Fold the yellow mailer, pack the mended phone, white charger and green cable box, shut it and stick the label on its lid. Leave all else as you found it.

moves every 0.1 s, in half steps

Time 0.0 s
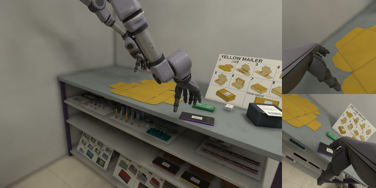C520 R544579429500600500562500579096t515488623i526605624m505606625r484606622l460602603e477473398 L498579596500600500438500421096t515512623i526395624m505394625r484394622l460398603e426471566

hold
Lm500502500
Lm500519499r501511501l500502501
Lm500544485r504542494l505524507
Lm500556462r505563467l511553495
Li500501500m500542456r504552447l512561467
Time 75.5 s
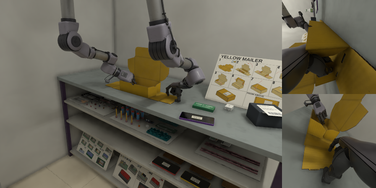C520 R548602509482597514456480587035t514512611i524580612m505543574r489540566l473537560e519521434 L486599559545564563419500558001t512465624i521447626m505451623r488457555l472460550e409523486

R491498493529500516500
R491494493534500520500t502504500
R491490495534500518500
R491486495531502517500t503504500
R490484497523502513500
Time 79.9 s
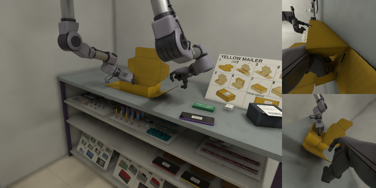C520 R552578504492592538441465573033t515513612i524580612m505543574r489540566l473537560e523517412 L486599559545564563419500558001t512465624i521447626m505451623r488457555l472460550e409522486

L510530474 B499510499
L512530472 B499512499
L514530473 B499512499
L512530474498502501500 B499511500
L507530477 B500508500
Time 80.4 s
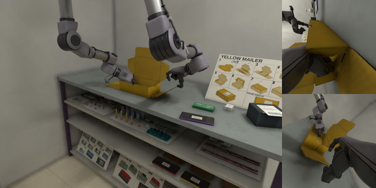C520 R548578507492592538441465573033t515513612i524580612m505543574r489540566l473537560e518517414 L486599559545564562419500558001t512464624i521447626m505451623r488457555l472460550e409522487

L502530480 B500505500
hold
hold
hold
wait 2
Rt500499502i500502504m500500503
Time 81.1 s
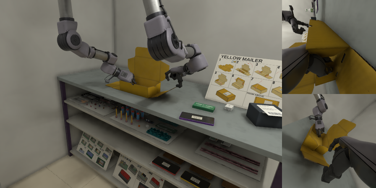C520 R546578508492592538441465573033t515513612i524580612m505543574r489540566l473537560e517517415 L486599559545564562419500558001t512465624i521447626m505451623r488457555l472460550e408522487

Rt500493509i501510511m500504520r500499511l500499504
Rt500483512i501519512m500525542r500510538l501499522
Rt500478509i502522507m500549546r498538553l496522545
Ri501514502m500557530r495564542l489557541
Rm500536510r495557519l487564520
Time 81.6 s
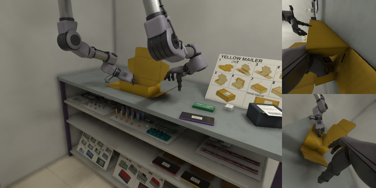C520 R546578508492592538441465573089t515491624i526605625m505586625r487573620l470557605e517517415 L486599559545564562419500558001t512465624i521447626m505451623r488457555l472460550e408522487

Rt500496499i500501500m500520500r498526503l491543499
Rr499511498l496517494
Rl499506497
hold
R500502494t500501500i500496501m500499500r500499500l500501500
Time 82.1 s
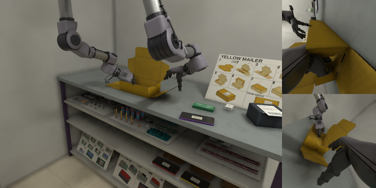C520 R546578508492592538441465573096t515488623i526606624m505606625r484606621l460602603e517517415 L486599559545564562419500558001t512465624i521447626m505451623r488457555l472460550e408522487

R515502485499498496500t500505501i499493501m500495500r501494500l501497502
R530502475499496489500t500508502i499490501m500492500r501491500l501494503
R540504470500496485500t500510501i499490500m500490500r501489500l502492504
R540506470500496485500t500511501i499490500m500489500r501489500l502492504
R540506468500496485500t500511500i499490500m500489500r501489500
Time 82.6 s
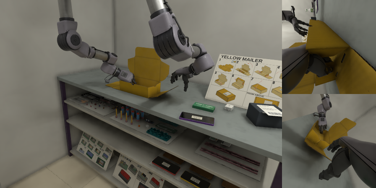C520 R556579502500593538435472571076t515501625i524590626m505593625r485591621l462593607e522514412 L486599559545564562419500558001t512464624i521447626m505451623r488457555l472460550e408522487

R540510470502494486500t500510500i499489500m500489500r501489500l501493502
R527524477504492485500t500510500i499489500m500489500r501489500l502493501
R516538486507488483500t500510500i500496500m500490500r500495500l502492500
R504548495507486483500t500508500i500496500m500495500r500495500l501493499
R498550499508486486500t500502500m500496500
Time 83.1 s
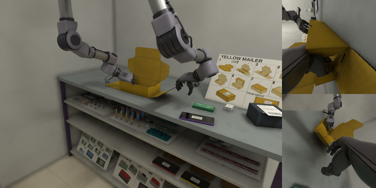C520 R562587499510589544425478562050t515514625i523579626m505579625r486579622l465579610e525514414 L486599559545564563419500558001t512465624i521447626m505451623r488457555l472460550e408522487

R481540509511492499500t500502500r500498500l500500499
R465530519514498510500t500504499i500497499m500497499l500499500
R457516525518502516500t500500499i500500499m500499500
R453502526522502517500t500501500i500501500m500501500l500499500
R451490526525504515500t500499500
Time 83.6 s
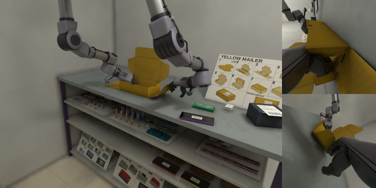C520 R554592506501583556427463557046t515516624i523577625m505576625r486578622l465578609e523516421 L486599559545564563419500558001t512465624i521447626m505451623r488457555l472460550e408522487

R451484526525506515500m500502500
R454482524525506515500
R456480525527506516500
R454482524525506515500
R451484526523506515500
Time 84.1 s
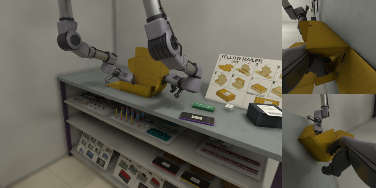C520 R540585515494565576438438548047t515516624i523577625m505578625r486578622l465578609e518518422 L486599559545564562419500558001t512465624i521447626m505451623r488457555l472460550e408522487

R451490526520506510500
R448496529517508505500i500501500
R448502529514510502500
R446504528513510499500
R451508527504508493500
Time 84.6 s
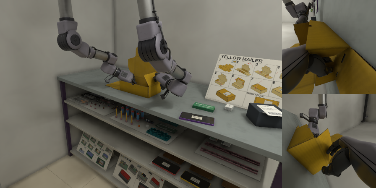C520 R528584523498554584444430543045t515516624i523574625m505578625r486578622l465578609e509521425 L486599559545564563419500558001t512465624i521447626m505451623r488457555l472460550e408522487

R450510529495502488500i500505501
R457512525486500484500i501508501
R475514514480500476500i500505501m500499500
R488514505477500473500
R489516503475500470500i500500501
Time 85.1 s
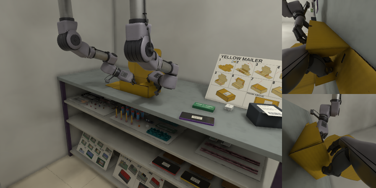C520 R520587529509562578433446551049t515516624i524582626m505578625r486578622l465578609e496522426 L486599559545564562419500558001t512465624i521447626m505451623r488457555l472460550e408522487

R489518503475500470500i500498500
R491520502475500470500t500503500i500499499r500497500l500498500
R492524500475502470500t501508499i500498499m500499500r500496500l501496500
R492528500477502473500
R492532500477500473500t501508499i500497500m500498500r500498500
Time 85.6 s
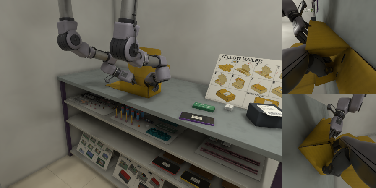C520 R519592530529573562422480560045t514518624i523580625m505577625r487575622l466575609e482522431 L486599559545564563419500558001t512465624i521447626m505451623r488457555l472460550e408522487

R492532500477500473500i500497500l500499500
R492522498483500481500t502504500i500498500r500499500
Rt503503500
Rt503502500i500501500m500501500
hold
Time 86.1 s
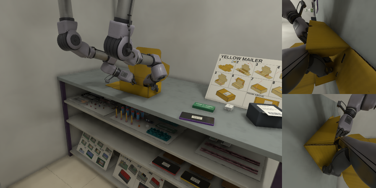C520 R519595530538574556421495561045t515518624i523579625m505576625r487574622l466574609e475522436 L486599559545564562419500558001t512465624i521447626m505451623r488457555l472460550e408522487

Rt502504500
R498506493498500499500t502516498i499493500m500497500
R501506490497500497500t502517497m500496499
R503508488497500497500t502518497i499491499m500495499r500499500l500498500
R503506488497500497500t503517496i499489498m500495499r500497500l501497500
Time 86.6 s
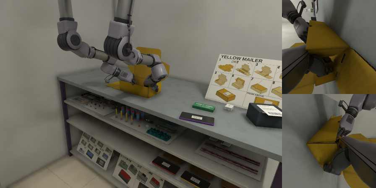C520 R521596529540574554421498561033t514526623i523575625m505572624r487573622l466573609e475522435 L486599559545564562419500558001t512465624i521447626m505451623r488457555l472460550e408522487

R503504488495500496500t503517496i499489498m500495499r500496500l501496500
R501506488495500496500t503516496i499489498m500495499r500496500l501496500
R501506488495500496500t503516496i499490499m500495500r500496500l501496500
R501504488497500497500t503515496i499491499m500496500r500497500
R499502489499500502500t504515495i499491498m500496500r500496500l501497500
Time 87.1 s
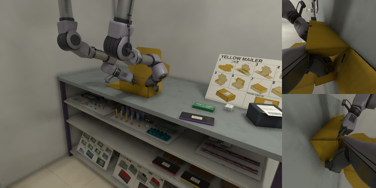C520 R523597528543574552421503561016t514535622i522566624m505565624r487568621l468568609e475521435 L486599559545564562419500558001t512465624i521447626m505451623r488457555l472460550e408522487

R498498491504500507500t503516494i499491497m500495499r500496500l501496500
R496496491507500510500t503516494i499491497m500495499r500496500l501496500
R496494491507500510500t503517494i499492498m500495499r500497500
R498494493507500510500t503518493i499493499m500495499r500497500l501497500
R497494495507500510500t502519492i500494499m500495499r500497500
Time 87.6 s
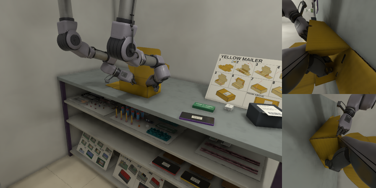C520 R523596526537574556421493561005t516540622i522559623m505561624r488562622l469563609e479522432 L486599559545564562419500558001t512465624i521447626m505451623r488457555l472460550e408522487

R497496497501498502500t502521491i499492498m500493498r500497500l501497500
R494498498495498495500t503522490i499491497m500492497r500495498l500498500
R494500500493500490500t503524489i499490497m500491497l500498500
R494502500491502489500t503525488r500496498l500498500
Rt503527487i499490496l500498500
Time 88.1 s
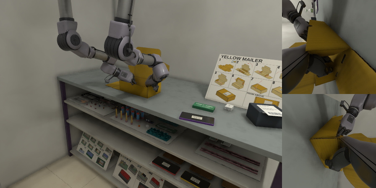C520 R523596527542574553421501561004t515539622i521558624m505558624r488559621l469561609e476522434 L486599559545564562419500558001t512465624i521447626m505451623r488457555l472460550e408522487

R496502499497500497500t503528486i499489496m500491496r500498500l500498499
Rt504530485i499489496l500498499
Ri499488496m500490496
Rt504531484i499488495r500497499
R496512499t503525488i499491496m500492496l499501500
R496522499t502519492i500495498m500493497r500498500
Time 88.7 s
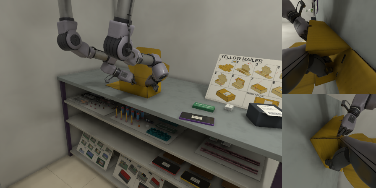C520 R523596527542574552421502561003t515540622i521558623m505558624r488559621l469559608e475521435 L486599559545564562419500558001t512465624i521448626m505451623r488457555l472460550e408522488

R497526497502500501500t501515494i500497499m500495498r500499500
R497526497504500499500t503514495i500496499m500497500l500501501
R497522497505500497500t504512496i500497499l500502501
R497520497504500495500t504510497i500498500m500498500l500501500
R497524497505498495500t504510497l500499500
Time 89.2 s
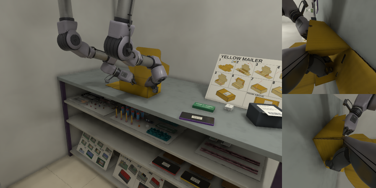C520 R523598527545571555421502562005t513538623i521558624m505558624r488559621l469561609e476521434 L486599559545564562419500558001t512465624i521448626m505451623r488457555l472460550e408522487

R497526495505498495500t503509497i500499500l500499500
R495526495505498495500
Rt503509498m500499500
Rl500499500
Rt503508498
hold
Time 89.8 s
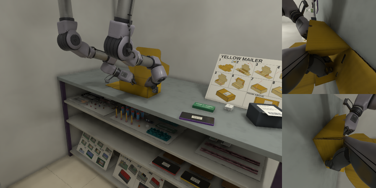C520 R523598527545572554422502562006t513537623i521558624m505558625r488558621l469560609e476521434 L486599559545564562419500558001t512465624i521448626m505451623r488457555l472460550e408522487

hold
R496518493505496495500t503512495i500498499m500498499l500499500
R494514492503498497500t505525488i499491496m500494497r500497499l500498500
R492512491503498497500t507537479i499484493m500490495r500496498
R490508491501498498500t508537479i499484493l500498499
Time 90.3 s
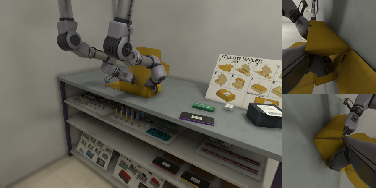C520 R523598527545572552422503562004t512539623i521557623m505558624r488558621l470558609e475522435 L486599559545564562419500558001t512465624i521448626m505451623r488457555l472460550e408522487

R490504491500498500500i499484493m500490496l500497499
R488500490498498501500i499483493
R487496488497500503500l499500500
R488494490497500503500m500489495 L493530488
R491492493502500507500t507537478r500497499l499500500
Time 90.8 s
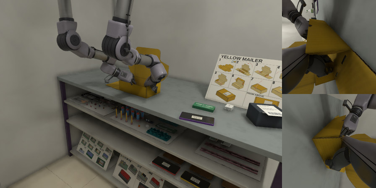C520 R522598526543575550422504562003t513539623i521558624m505558625r488558620l470557609e474521435 L485599558545564562419500559000t512465624i521448626m505451623r488457555l472460550e408522487

R495490495506500508500
R497490495507500510500
R497490495509500511500
R500490494509500511500
R500490494509498511500
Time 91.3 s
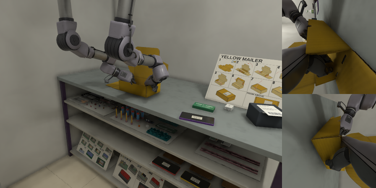C520 R521596526537575554422494562003t512539623i521556624m505558625r488559621l469560609e477522432 L485599558546564562419501559001t512465624i521447626m505451623r488457555l472460550e408522488

R499494496503498503500
R497498495498498493500
R497498497493500490500
R497500497493500490500
hold
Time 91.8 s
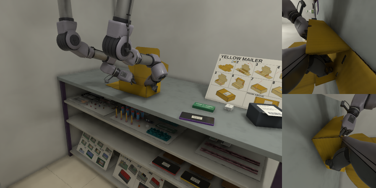C520 R521597525542575551422502562003t513539623i521557624m505558625r488558621l470558609e475521434 L485599558546564562419501559001t512465624i521448626m505451623r488457555l472460550e408522488

hold
R497496495500500500500
hold
hold
R497498497t507534481i499484492r500497499
R498506499502500499500t506527487i499488495m500492496r500498500
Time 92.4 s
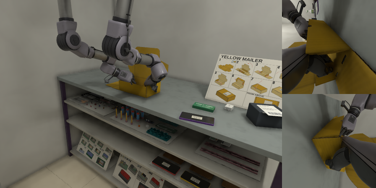C520 R521597525542575550422502562003t513539623i521557624m505558625r488558621l470558609e474521434 L485599558546564562419501559001t512465624i521448626m505451623r488457555l472460550e408522488

R499512502505500497500t504521491i499492496m500494497r500499500
R499514502507500498500t503517493i500494497m500495497l501500500
R500516500505500495500t502515494i500496498m500496498l500501500
R498520499505500495500t502513495i500497499m500497499
R498522499508500494500t503512496i500498500m500498500
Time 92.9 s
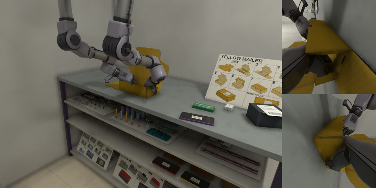C520 R522598526544573553422502562005t514538623i521557623m505557624r488558621l470558609e475521434 L485599558546564562419501559000t512465624i521448626m505451623r488457555l472460550e408522488

R499524498510498493500t503511497i500499500
R499526498510498493500l500501500
Rt502510497
R497524497509496492500i500499500m500498499
R497522497l500501500
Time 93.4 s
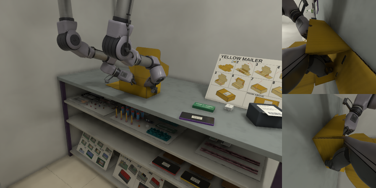C520 R522598526545572553423502564005t514537623i521558624m505558625r488558621l469559609e474521434 L485599558546564562419501559000t512465624i521448626m505451623r488457555l472460550e408522488

hold
Rt502509497
Rl500501500
Rm500499499
hold
Rt502513496i500497499m500498499
R497518495508496494500t504526489i499491496m500494498r500498499
R495514495505496495500t506538478i499483492m500490495r500496499l500499500
R493510494503498497500l500499500
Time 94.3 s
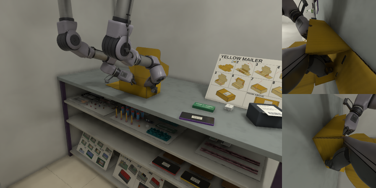C520 R522598526545572552423503564004t514539623i521557624m505558624r488558621l469561609e474521434 L485599558546564562419501559000t512465624i521448626m505451623r488457555l472460550e408522487

R491506493502498499500t507538478m500489495
R490502493502498501500i499483492r500495498l500499500
R490500491500498500500
R488496490498500501500
R488492490497500503500
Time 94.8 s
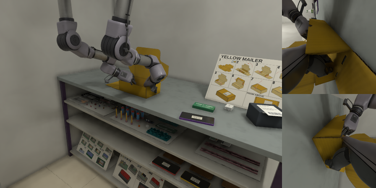C520 R521598525545574550423504564003t514539623i521557624m505557625r488557621l469559609e473521434 L485599558546564562419501559000t512465624i521448626m505451623r488457555l472460550e408522487

R491490493502500507500
R495490495508500509500
R496492493509500511500
R496490493509500511500
R498490493509498511500
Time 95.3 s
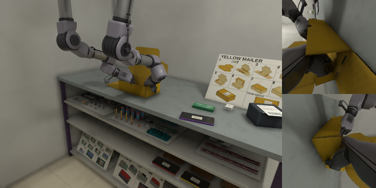C520 R521597525540575552423496564003t514539623i521557624m505558625r488558621l469560609e475521432 L485599558547564561420501560001t512465624i521448626m505451623r488457555l472460550e407522488

R498490493508498509500
R498492493503498503500
R497496495497498495500
R495498495495498490500
R495498496493500490500
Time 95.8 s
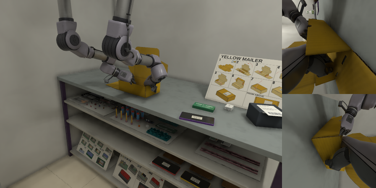C520 R521596525541575552423498564003t514539623i521557624m505558625r488558621l469560609e474521432 L485599558547564561420501560001t512465624i521448626m505451623r488457555l472460550e407522488

hold
hold
hold
R497502495t505532483i499487494m500491495r500496499
R497514495t504525489i499491497m500493497r500497499
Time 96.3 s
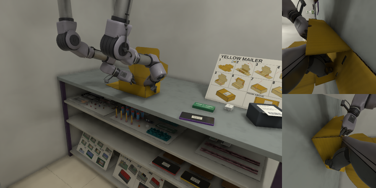C520 R521597525543575550423502564003t514539623i521557624m505558625r488558621l469559609e473521434 L485599558547564561420501560000t512465624i521448626m505451623r488457555l472460550e407522488

R495518495502500499500t503520492i499493498m500494497r500498499
R495516495503498497500t502517493i500495498m500495497
R495522495505498495500t502515494i500496499m500496498r500499500
R495524495505500495500t503514495i500497499m500497499l500501500
R496526493506500493500t503513496i500498500
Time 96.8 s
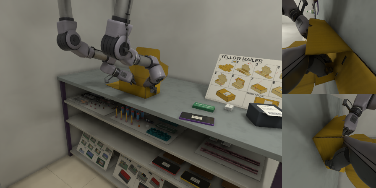C520 R521598525545573551424502565005t514538623i521557624m505557624r488558621l469559609e473521433 L485599558546564561420501560000t511465624i521448626m505451623r488457555l472460550e408522488

R496528493509496492500t503512496m500498499
R496526493510496493500t502511496i500498499
Ri500499499l500501500
R494524492t502510497m500498500
hold
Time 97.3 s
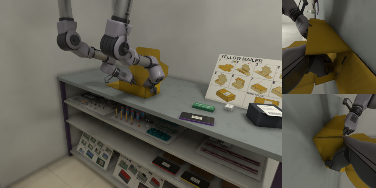C520 R521598525546573551424502565005t514537623i521558624m505558624r488558621l469561609e473521433 L485599558546564561420501560000t511465624i521448626m505451623r488457555l472460550e408522488

hold
Ri500499500l500501500
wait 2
R494520492506496493500t503520492i499493498m500495498r500498499
R493516490504498495500t505533483i499486494m500491496r500496499l500499500
R493512490504498495500t507539478i499483492m500489495r500495498l500499500
R491508489503498497500i499483492
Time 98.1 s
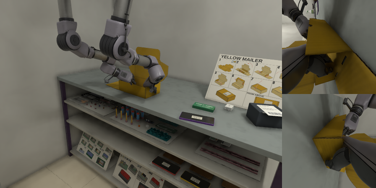C520 R521598525546573550424503565004t513539623i521557624m505557625r488557621l469561609e472521433 L485599558546564561420501560000t511465624i521448626m505451623r488457555l472460550e408522488

R489504488501500498500l500499500
R487500488500500500500
R486498490500500500500i499482492l500499500
R488498490499500502500t507538477m500489494l500499500
R491494493503500505500
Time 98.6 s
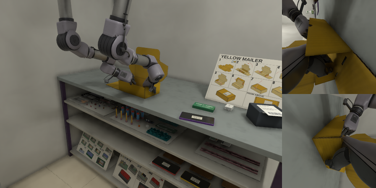C520 R520598524546574548425504566003t514539623i521557624m505557625r488557621l469560609e470520434 L485599558547564561420501560000t511465624i521448626m505451623r488457555l472460550e407522488

R494492492508500509500
R494492492510500509500
R496490493510498509500
R496490493510498509500
R498490491510498509500
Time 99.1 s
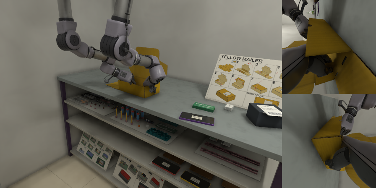C520 R520597524541575552425495566003t513538623i521556624m505557625r488558622l469560609e473521431 L485599558547564561420502561000t511465624i521448626m505451623r488457555l472460550e407522488

R496492493503498503500
R495496495497498495500
R495498495495498490500
R495500496493498490500
R495498496496498493500
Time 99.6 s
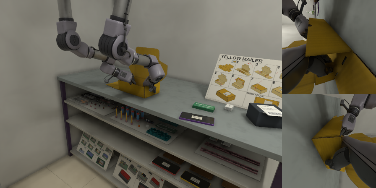C520 R520597524544575549425501566003t513539623i521557624m505557625r488558621l469560609e471520433 L485599558547564561420502561000t511465624i521448626m505451623r488457555l472460550e407522488

hold
hold
Rt506535480i499484492m500489495l500499500
R496502499502502501500t505529486i499488495m500492496r500496499
R499508502504502501500t504523490i499491496m500494497r500497499
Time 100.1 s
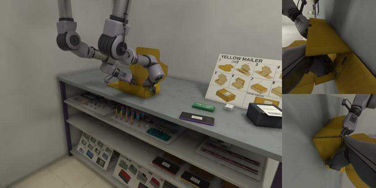C520 R520598524545575549425502566004t514539623i521557624m505557625r488557621l469559609e471520433 L485599558547564561420501560000t511465624i521448626m505451623r488457555l472460550e407522488

R498512501506502500500t503519492i500494497r500498499
R498514499505500495500t503517493i500495498m500496498
R498520499505500495500t502515495i500497499m500497499r500499500
R496524499506500493500t503514495
R497524497509498492500t503513496i500498500
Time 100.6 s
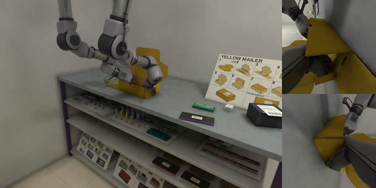C520 R520599524548572550427501568005t514537624i521556623m505557625r488557621l469559609e471520433 L485599558547564561420501560000t511465624i521448626m505451623r488457555l472460550e407522488

R497526497510496493500t503513496i500499500m500498499
Rt502512496
R497524495509496492500
R497522495l500501500
Rt503511497
hold
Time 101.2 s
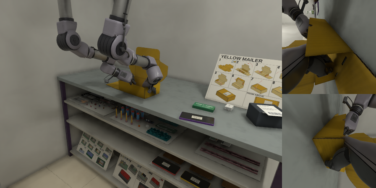C520 R520599524548572550427502568006t514536624i521557624m505557624r488557622l469560609e470520433 L485599558547564561420501560000t511465624i521448626m505451623r488457555l472460550e407522488

Ri500499500
Rt502511497
hold
Rl500501500 L499502496500500500500t504489497i500505498
L498510493t501496499i500502499m500501500
L500516494501498502500t500501500i500500499m500499500
L500512492i500499500
